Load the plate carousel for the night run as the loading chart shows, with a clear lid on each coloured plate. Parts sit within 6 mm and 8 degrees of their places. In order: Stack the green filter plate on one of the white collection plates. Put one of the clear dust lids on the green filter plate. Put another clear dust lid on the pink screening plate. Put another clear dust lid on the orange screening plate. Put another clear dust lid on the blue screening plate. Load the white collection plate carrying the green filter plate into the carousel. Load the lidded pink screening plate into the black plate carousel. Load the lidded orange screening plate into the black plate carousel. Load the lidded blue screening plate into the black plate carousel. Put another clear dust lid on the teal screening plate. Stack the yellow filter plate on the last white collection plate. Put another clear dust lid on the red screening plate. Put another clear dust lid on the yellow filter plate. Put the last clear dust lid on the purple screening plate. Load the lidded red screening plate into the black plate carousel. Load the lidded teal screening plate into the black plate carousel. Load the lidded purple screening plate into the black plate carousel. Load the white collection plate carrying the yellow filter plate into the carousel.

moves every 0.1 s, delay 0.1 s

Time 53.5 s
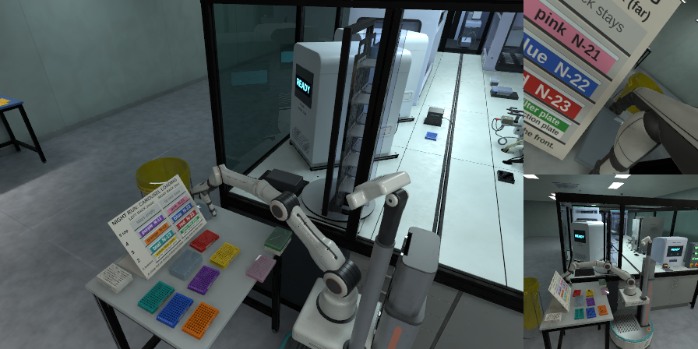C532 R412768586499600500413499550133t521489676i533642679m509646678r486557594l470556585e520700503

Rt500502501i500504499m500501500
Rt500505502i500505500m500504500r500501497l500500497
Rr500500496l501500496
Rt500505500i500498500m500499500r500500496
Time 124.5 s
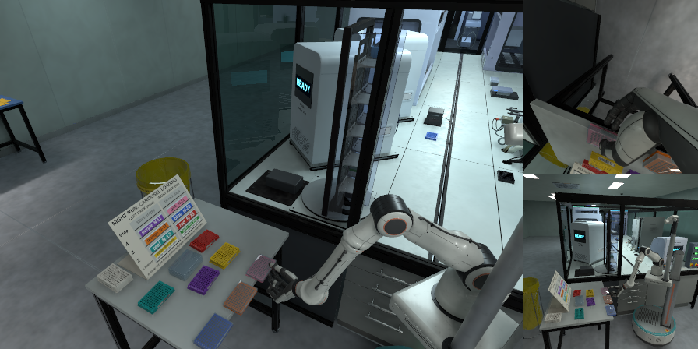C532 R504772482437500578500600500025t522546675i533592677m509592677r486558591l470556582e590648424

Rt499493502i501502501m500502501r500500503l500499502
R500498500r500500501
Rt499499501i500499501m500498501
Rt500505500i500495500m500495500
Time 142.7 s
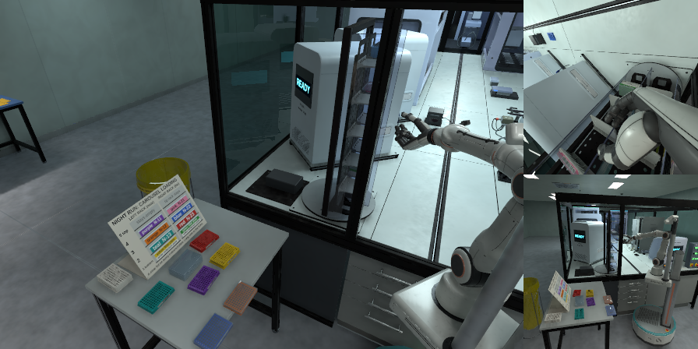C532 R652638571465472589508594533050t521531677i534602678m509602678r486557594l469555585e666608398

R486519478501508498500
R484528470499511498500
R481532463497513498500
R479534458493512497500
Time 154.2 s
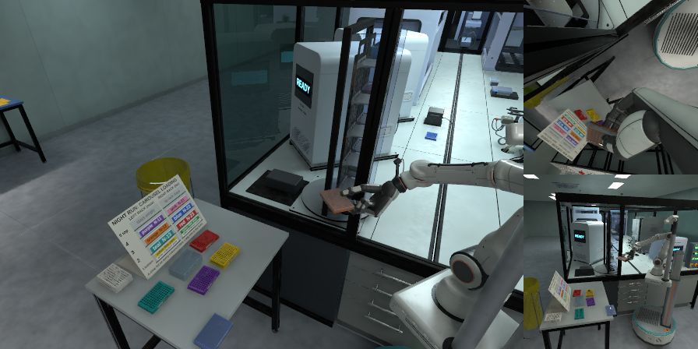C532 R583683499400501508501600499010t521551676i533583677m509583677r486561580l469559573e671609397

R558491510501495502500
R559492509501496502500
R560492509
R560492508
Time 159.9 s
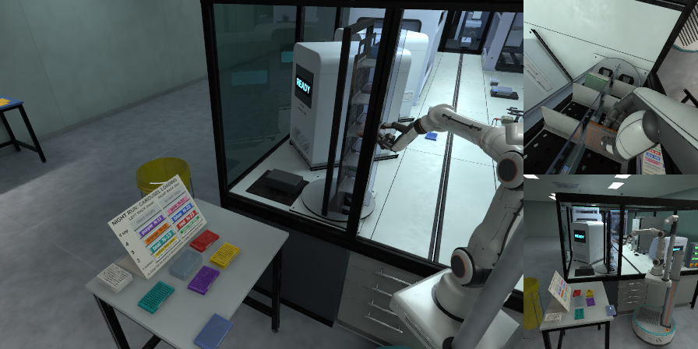C532 R629647573437504577504600498019t521546677i534587678m509587678r486561580l469559573e666606418

Rt500488499r500497508
Rt500494500r500499504l501498507
Rt500499500r500496506l501499506
Rr500498505l501499506
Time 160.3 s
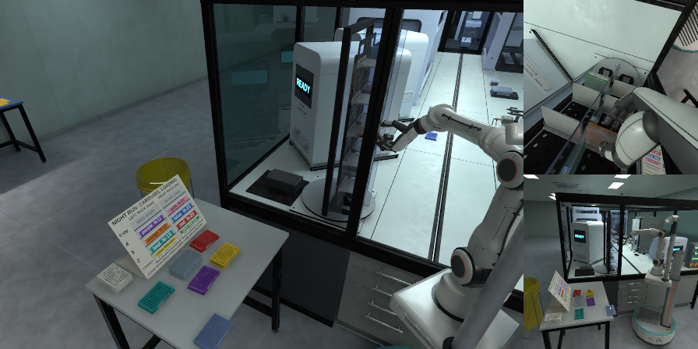C532 R629647573437505577504600497037t521536676i534594678m509595678r486559587l469556580e666606418

Rl501500503
R500499499t500501500i500501500r500500503l501500502
hold
hold
R502498499r500501501
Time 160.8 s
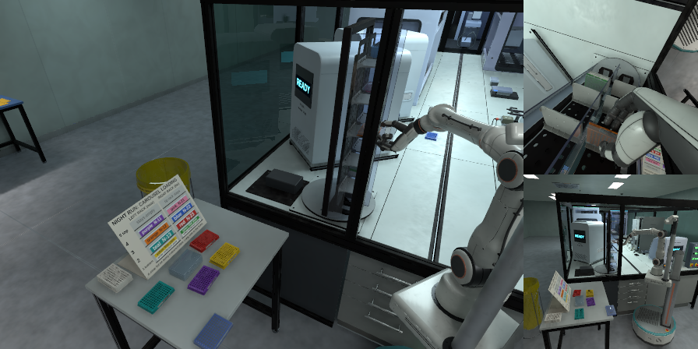C532 R629647573437504577504600498036t521538676i534595678m509595678r486556593l470556585e666606418

R508498495
R515497491
R519494489501498501500
R519490490501496502500
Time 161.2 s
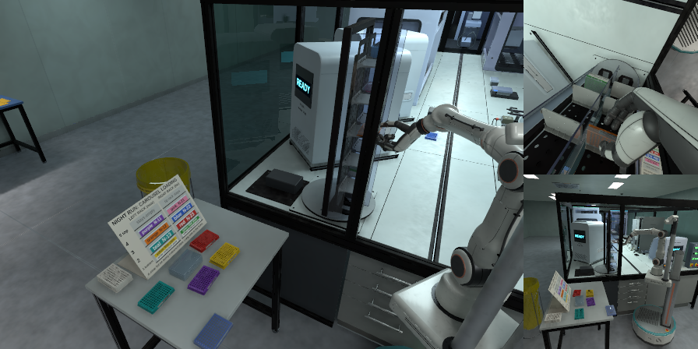C532 R633646570436504577504600498036t521538676i534595678m509595678r486557594l470556585e665606415

R513487496501493502500
R504486502501492502500
R497490505501494502500
R494494505501497501500
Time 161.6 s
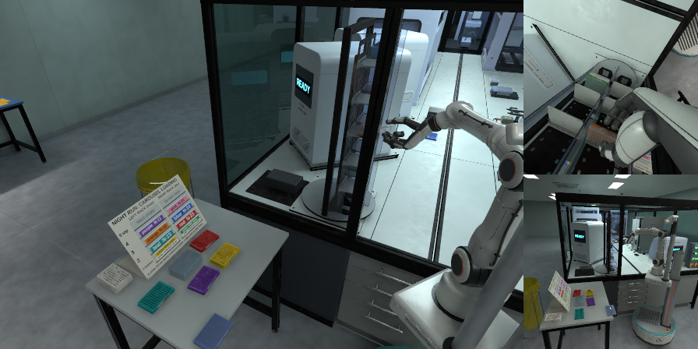C532 R637641569429501571501600499036t521538676i534595678m509595678r486557594l470556585e666606418

R493497505
R492498504
R493499503
R495499502
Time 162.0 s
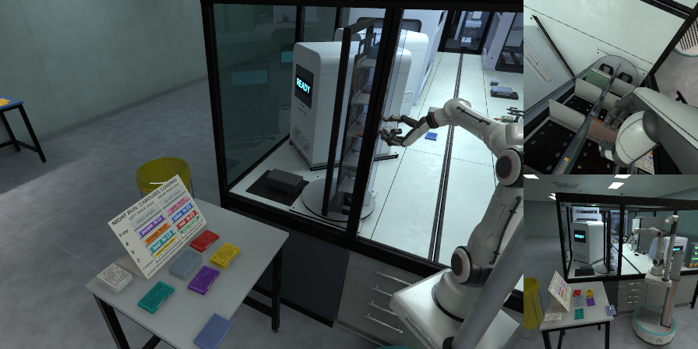C532 R633640571428501569501600500036t521538676i534595678m509595678r486557594l470556585e666606420

hold
hold
hold
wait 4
R501499499500499500500
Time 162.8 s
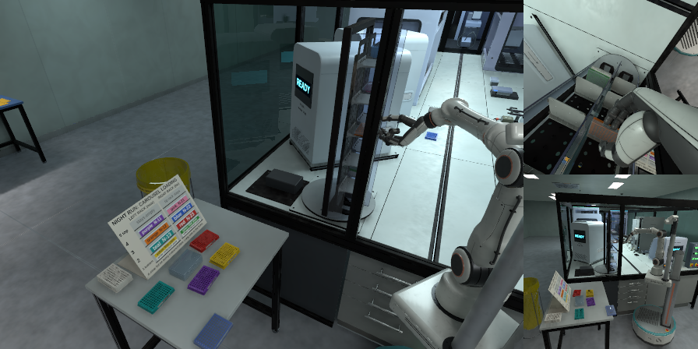C532 R632640572428501569501600500036t521538676i534595678m509595678r486557594l470556585e666606421

R503498499
hold
R501499501
R497500503
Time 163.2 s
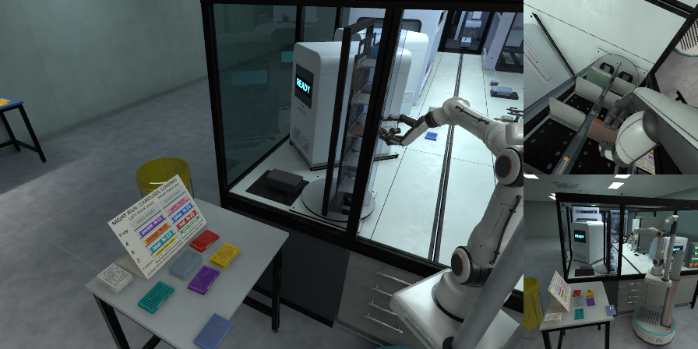C532 R633640572427501569501600500036t521538676i534595678m509595678r486557594l470556585e666606421

R492500504
R490499505
R490499505
R492500504
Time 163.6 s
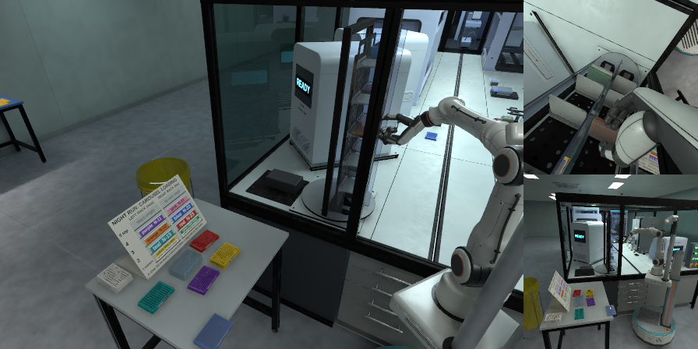C532 R629640574427501569501600500036t521538676i534595678m509595678r486557594l470556585e666606423

R494499503
R497499501
hold
hold
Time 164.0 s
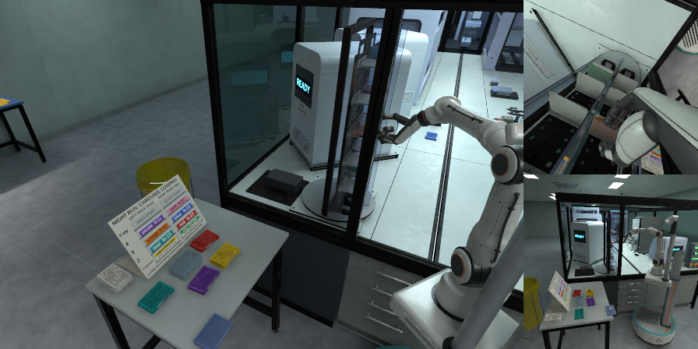C532 R628640575428501569501600500036t521538676i534595678m509595678r486557594l470556585e666606424

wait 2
R511499493t500493500i500506500m500507500
R523499486i500507500
R537499477
R544501471
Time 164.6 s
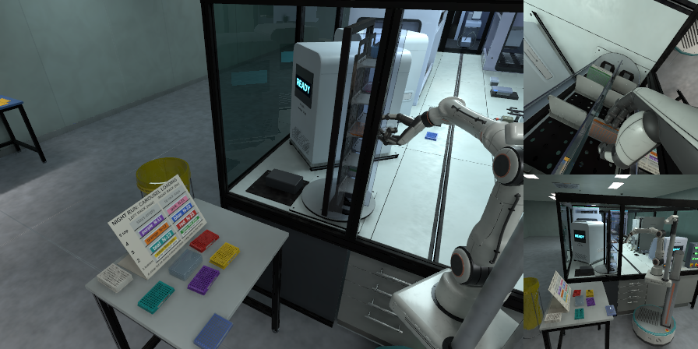C532 R637640570428501569501600500049t521531676i534602678m509602678r486557594l470556585e666606419

R537509463498496501500
R522520456495492501500
R501528455494489501500
R483532456493487501500
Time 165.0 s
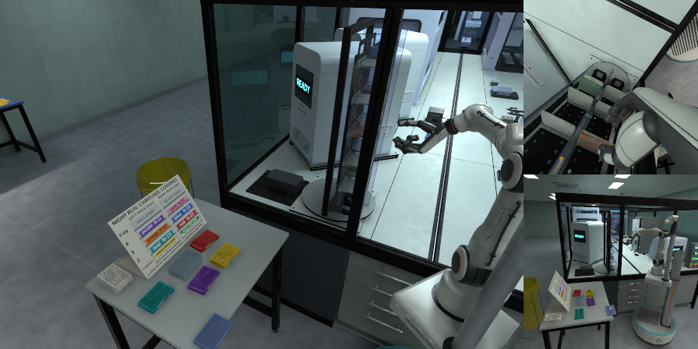C532 R648646554423503563500600495050t521531676i534602678m509602678r486557594l470556585e664606411

R474534458492486501500
R471534458492486501500
R470534459492486501500
R470534459493486501500
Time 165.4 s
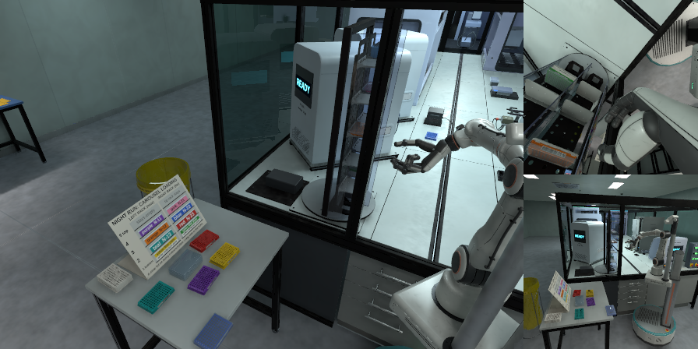C532 R636661534412507547500599484050t521531676i534602678m509602678r486557594l470556585e663607406

R468534460493487501500
R466534461493488500500
R462533464493489499500
R458532466494491499500
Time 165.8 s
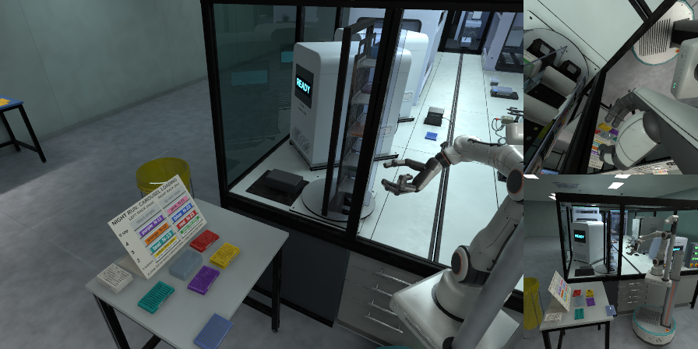C532 R621676516405510531502597475050t521531676i534602678m509602678r486557594l470556585e663607402

R454529470495493498500
R451527472495495497500
R449524475496497497500
R448523476497499496500
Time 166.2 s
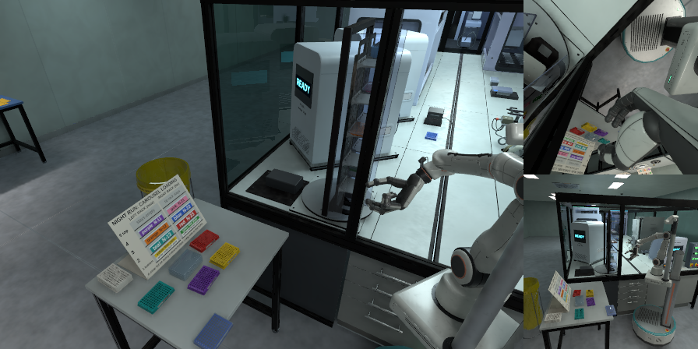C532 R598690502404515522507594468050t521531676i534602678m509602678r486557594l470556585e668608399

R446522476498500496500
R445520475499501497500
R447519475500502497500
R449519474501503497500
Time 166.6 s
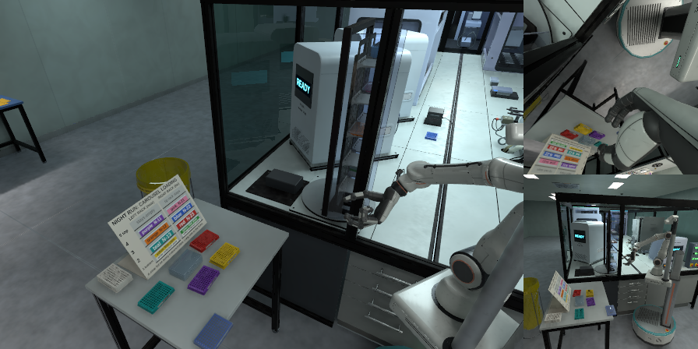C532 R576699493405519524510594466050t521531676i534602678m509602678r486557594l470556585e674608402

R452519472501503498500
R453520470501503499500
R453521469501504499500
R454522467502504499500
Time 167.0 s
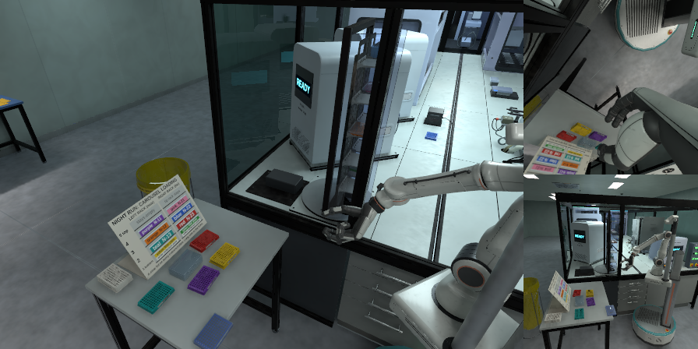C532 R554707481407521530511594468050t521531676i534602678m509602678r486557594l470556585e674606411

R455522465503504499500
R457522464503505499500
R458522462504506500500
R457523460504506501500
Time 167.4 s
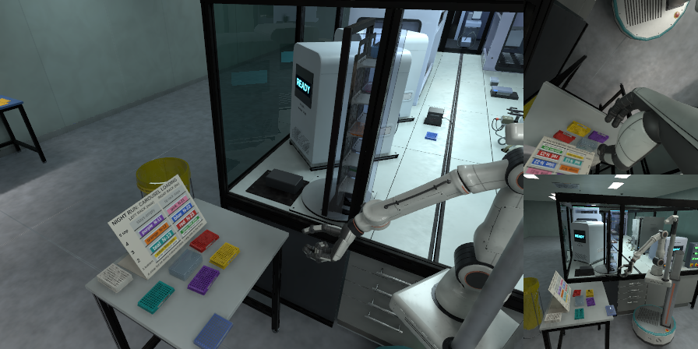C532 R535718466411520540509596472050t521531676i534602678m509602678r486557594l470556585e659606419

R457523458505506500500
R458523456505507500500
R459525455505507500500
R459525455506508500500
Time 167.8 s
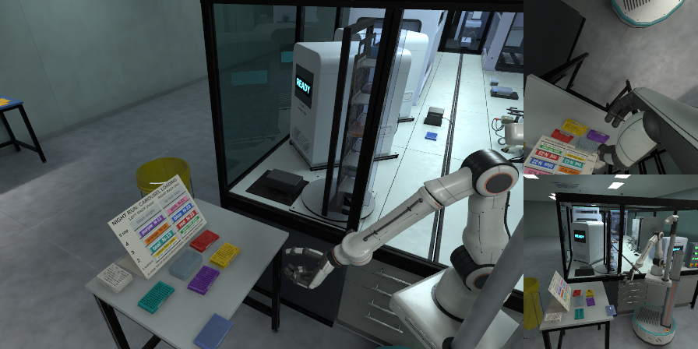C532 R514730446417515554505598480050t521531676i534602678m509602678r486557594l470556585e633612416

R460525455506508500500
R460526455506508500500
R460526455506508500500
R461524455506507501500
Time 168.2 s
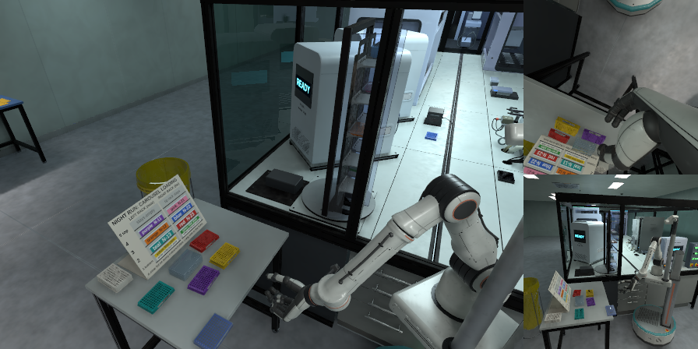C532 R498740430425510565504599488050t521531676i534602678m509602678r486557594l470556585e609628403

R463523456505506501500
R465522459504505501500
R467521462504505502500
R471521466504504502500
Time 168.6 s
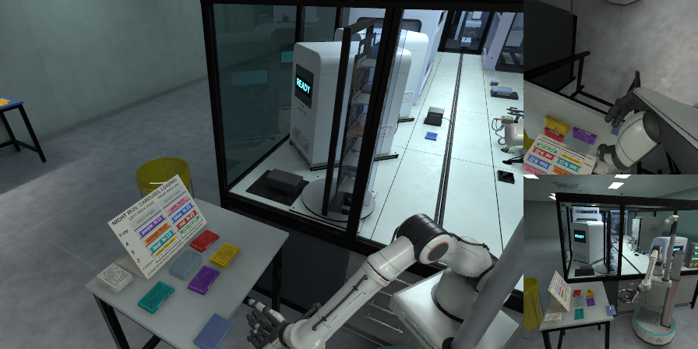C532 R483750412433504574502600496050t521531676i534602678m509602678r486557594l470556585e594650389

R475522472503503501500
R479520482502502501500
R484516490501501501500
R490512497500500501500
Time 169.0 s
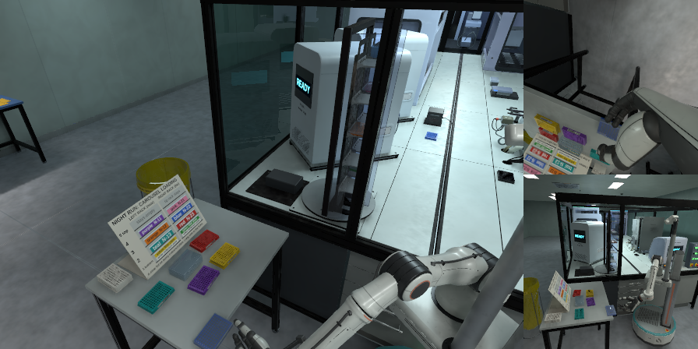C532 R473759402438500578501600500050t521531676i534602678m509602678r486557594l470556585e587670383

R495507500
hold
hold
hold
